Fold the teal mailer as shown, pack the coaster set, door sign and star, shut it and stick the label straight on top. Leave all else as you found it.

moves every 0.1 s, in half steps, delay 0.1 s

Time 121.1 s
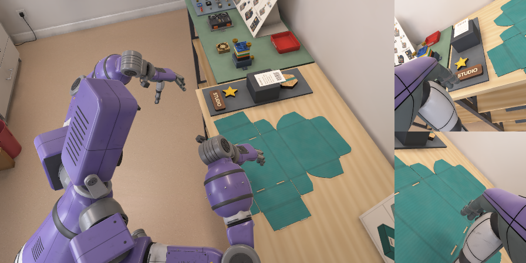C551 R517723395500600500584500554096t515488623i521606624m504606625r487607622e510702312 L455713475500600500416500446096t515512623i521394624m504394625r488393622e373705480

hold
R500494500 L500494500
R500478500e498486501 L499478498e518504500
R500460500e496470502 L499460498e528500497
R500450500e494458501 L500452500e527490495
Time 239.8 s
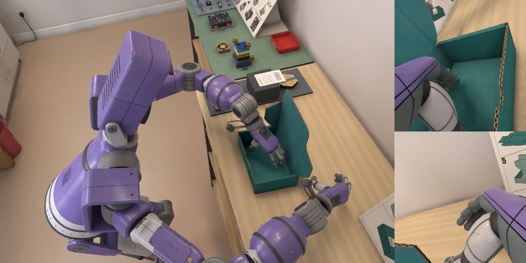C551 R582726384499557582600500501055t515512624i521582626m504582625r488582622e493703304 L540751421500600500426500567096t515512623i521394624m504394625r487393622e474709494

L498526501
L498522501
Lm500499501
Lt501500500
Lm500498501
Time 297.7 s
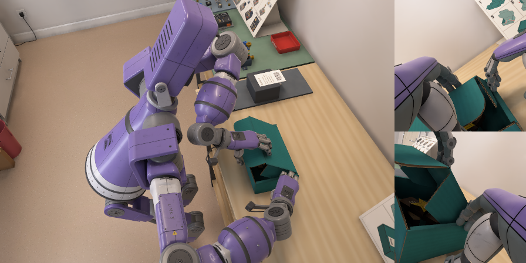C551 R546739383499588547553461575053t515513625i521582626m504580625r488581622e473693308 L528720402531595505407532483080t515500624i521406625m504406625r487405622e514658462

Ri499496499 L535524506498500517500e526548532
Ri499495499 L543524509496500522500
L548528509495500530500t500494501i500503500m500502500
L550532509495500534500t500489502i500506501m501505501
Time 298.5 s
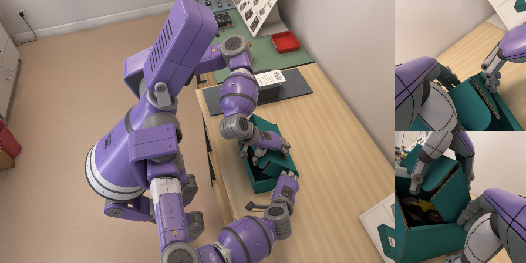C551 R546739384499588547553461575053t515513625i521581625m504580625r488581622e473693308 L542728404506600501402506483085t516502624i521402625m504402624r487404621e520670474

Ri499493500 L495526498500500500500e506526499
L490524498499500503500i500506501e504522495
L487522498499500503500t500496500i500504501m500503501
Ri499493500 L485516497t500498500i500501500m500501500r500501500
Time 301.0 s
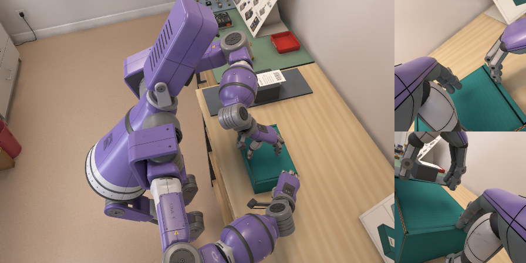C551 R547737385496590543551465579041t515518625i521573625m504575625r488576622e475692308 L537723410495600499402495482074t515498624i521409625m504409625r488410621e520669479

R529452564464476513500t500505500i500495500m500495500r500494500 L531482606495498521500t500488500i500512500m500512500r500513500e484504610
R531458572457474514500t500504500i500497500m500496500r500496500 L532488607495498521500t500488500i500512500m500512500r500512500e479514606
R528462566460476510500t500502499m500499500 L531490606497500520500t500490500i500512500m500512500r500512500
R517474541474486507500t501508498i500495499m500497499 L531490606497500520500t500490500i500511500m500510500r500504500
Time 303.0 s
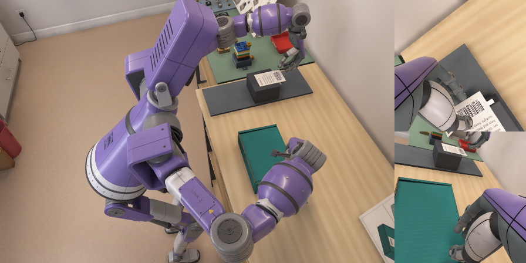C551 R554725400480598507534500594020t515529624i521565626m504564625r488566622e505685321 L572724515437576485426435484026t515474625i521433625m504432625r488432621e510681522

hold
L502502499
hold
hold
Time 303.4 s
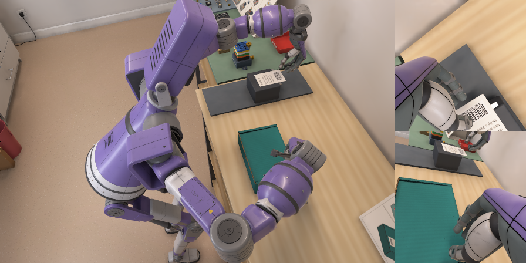C551 R554725400480598507534500594020t515529624i521565626m504564625r488566622e505685321 L573725516437577485425436483026t515474625i521433625m504432625r488432621e511682520

L499518498
L498534496
L496536497e493510513
L492528498
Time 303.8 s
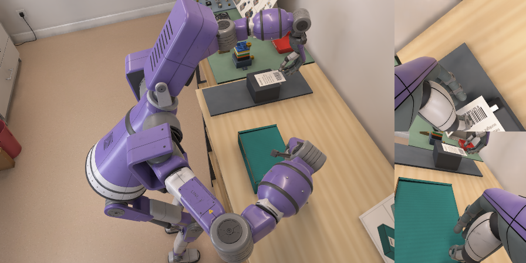C551 R554725400480598507534500594020t515529624i521565626m504564625r488566622e505685321 L572730515437577486425436483026t515474625i521433625m504432625r488432621e511684521

L485516497
L479506495t500497500i500502500m500502500r500502500
L485498497500500500500t500494500i500505500m500504500r500504500
L495496498m500504500r500504500
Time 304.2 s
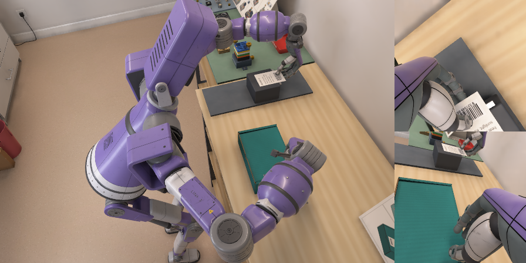C551 R554725400480598507534500594020t515529624i521565626m504564625r488566622e505685321 L570733515437577486425436483025t515473625i521433625m504433625r488432621e508684526

L499496498t500495500i500505500m500504500r500504500
L499496498t500495500i500505500m500504500r500504500
L500496500t500495500i500505500m500504500r500504500
L500494500t500495500i500505500m500504500r500504500
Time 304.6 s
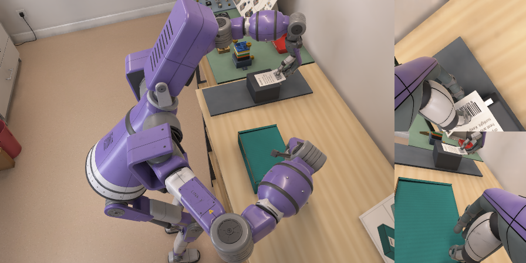C551 R554725400480598507534500594020t515529624i521565626m504564625r488566622e505685321 L569732515437577486425436483011t515465625i521441625m504439625r488438621e507684527

Lt500495500i500505500m500504500r500504500
L500496500t500495500i500505500m500505500r500504500
L500496500t500495500i500506500m500505500r500504500
L500496500t499499499m500505500r500504500
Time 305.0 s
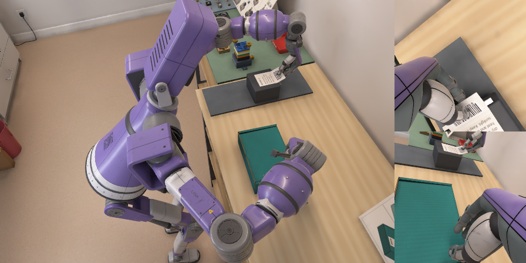C551 R554725400480598507534500594020t515529624i521565626m504564625r488566622e505685321 L569731515437577486425436483001t516461625i521445626m504443625r488443621e507684527

Lt500497499i500503499m499500500r500505500
L497498499t500491497i500504498m500500499r500507500
L493488499t501484495i500505498m500501499
L490478498t502480493i499506497m500503499
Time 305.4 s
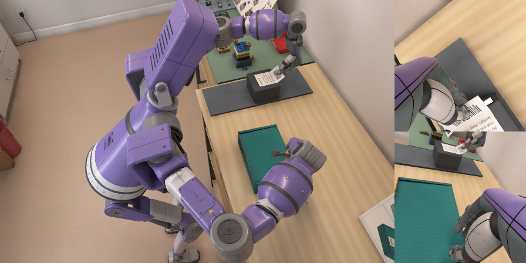C551 R554725400480598507534500594020t515529624i521565626m504564625r488566622e505685321 L569730514437577486425436483000t515462625i521449626m504446625r488449622e507683527

L486466499t502482493i499506497m500502499
L482460496t502482493i499507497m500503499r500501500
L475454495501500497500t502483494
L471450493502500492500
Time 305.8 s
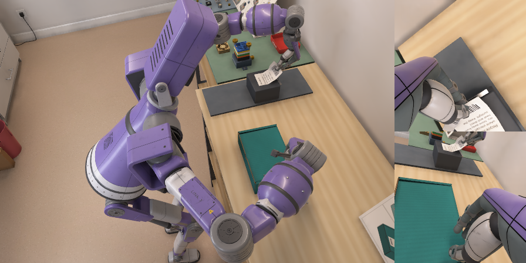C551 R554725400480598507534500594020t515529624i521565626m504564625r488566622e505685321 L566724514437577486425436483000t515459625i521450625m504447625r488452622e505681529

L470446495502500487500
L472444494503500485500
L479436495504500482500e465466523
L486432496502500483500e472464515
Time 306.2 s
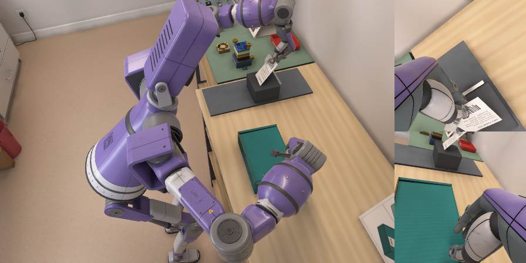C551 R554725400480598507534500594020t515529624i521565626m504564625r488566622e505685321 L559712513446583488419444482000t515459625i521450625m504447625r488453622e498677536

L492452498502500490500e485478506
Le498496501
hold
hold
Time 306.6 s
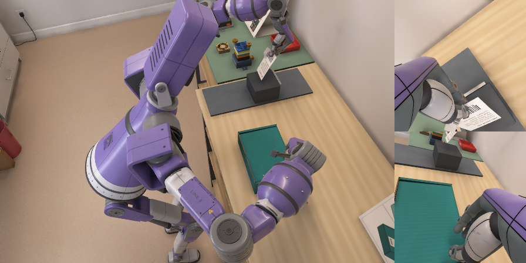C551 R554725400480598507534500594020t515529624i521565626m504564625r488566622e505685321 L558704512451587489416450481000t515459625i521450625m504447625r488453622e494672538

hold
hold
L496500471500526500500
L490502439501552502500
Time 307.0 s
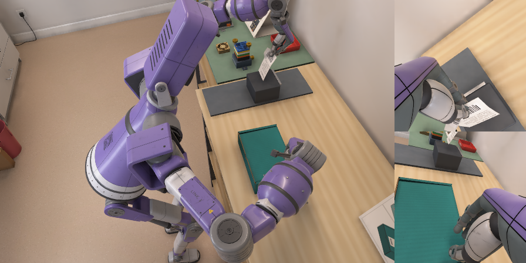C551 R554725400480598507534500594020t515529624i521565626m504564625r488566622e505684321 L558704512451586490415450482000t515459625i521450625m504447625r488453622e494672538

L489502424501562502500
L489502424501562502500
L488502427499560503500t503483494m501504498e523494474
L487504428499562503500
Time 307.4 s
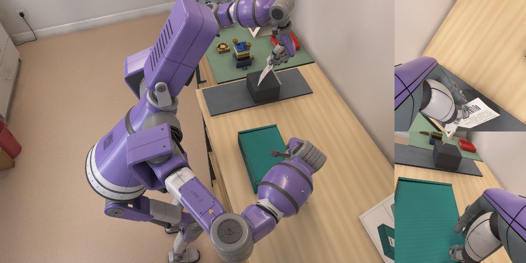C551 R554725400480598507534500594020t515529624i521565626m504564625r488566622e505684321 L556704499450586510415449516000t515459625i521450625m504447625r488453622e499673534

L486502431501562502500
L486502431501562502500
L485504429499562503500
L486504431499562503500
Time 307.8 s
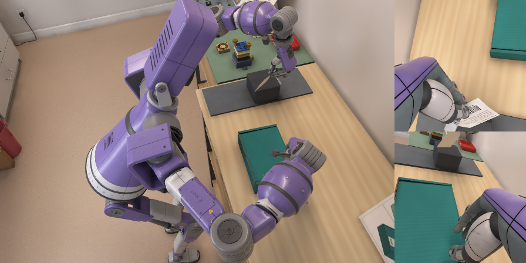C551 R554725400480598507534500594020t515529624i521565626m504564625r488566622e505685321 L553705483460585535435447555000t515459625i521450625m504447625r488453622e504672528

L482504428501562502500e527496461
L482502428500562500500e523496463
L483502430498562501500e524498460
L482504432498560501500
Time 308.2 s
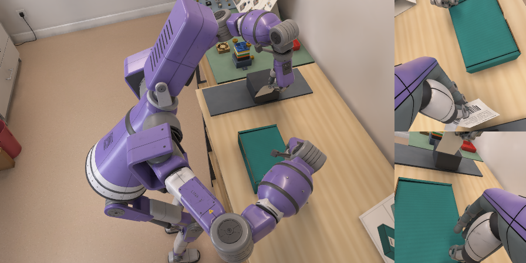C551 R554725400480598507534500594020t515529624i521565626m504564625r488566622e505684321 L550705468480585549467447578000t515459625i521450625m504447625r488453622e510672520

L483504434500560500500
L481504435500562500500
L481504435500562500500
L482504437500562500500t504483494i500505498
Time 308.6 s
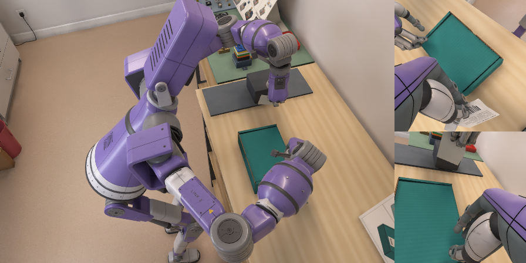C551 R554725400480598507534500594020t515529624i521565626m504564625r488566622e505684321 L548706456500585553500447585000t515459625i521450625m504447625r488453622e514673511

L484504436502562499500e513486452
L483504439503560496500e506470456
L482504437505560493500e507478453
L483504439507560492500m500505498e505476450
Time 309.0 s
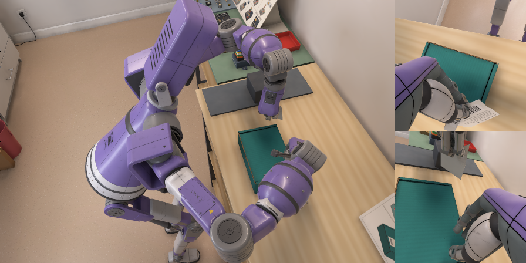C551 R554725400480598507534500594020t515529624i521565626m504564625r488566622e505684321 L545707442525584549537445575000t515459625i521450625m504447625r488453622e517670501

L484506440507560492500e501472452
L484506440505560493500e502482453
L484504440505562493500
L487506441507562492500
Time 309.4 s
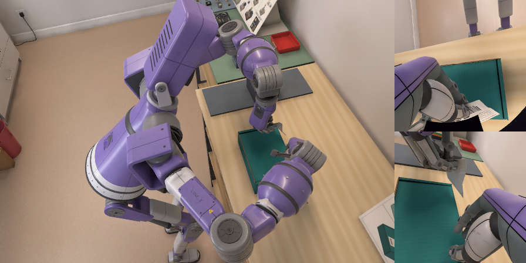C551 R554725400480598507534500594020t515529624i521565626m504564625r488566622e505684321 L542708427551579534564438546000t516459625i521450625m504447625r488453622e518666490

L485512447507560492500e499490460
L485522454505554493500e498492471
L483542468503534496500
L481562481501512497500
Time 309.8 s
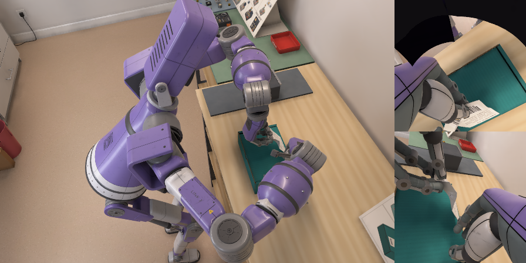C551 R554725400480598507534500594020t515529624i521565626m504564625r488566622e505685321 L540711416566574513573433515000t516459625i521450625m504447625r488453622e518665482

L479562491502502495500
L478554493502500490500
L479546495
L483538498
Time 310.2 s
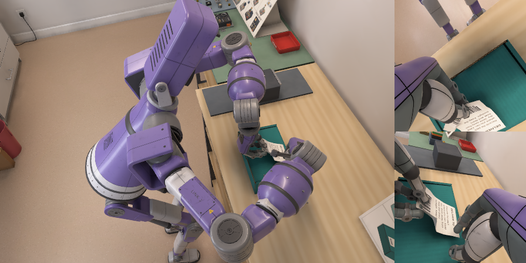C551 R554725400480598507534500594020t515529624i521565626m504564625r488566622e505684321 L535724414569571512570429512000t516459625i521450625m504447625r488453622e520670480

L486532499
L487526498
L490514498
hold
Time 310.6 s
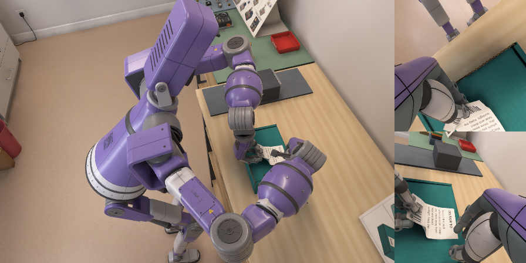C551 R554725400480598507534500594020t515529624i521565626m504564625r488566622e505684321 L532730413569571512570430512000t516459625i521450625m504447625r488453622e521673479

Lm500505497
hold
L503498501
L513480502
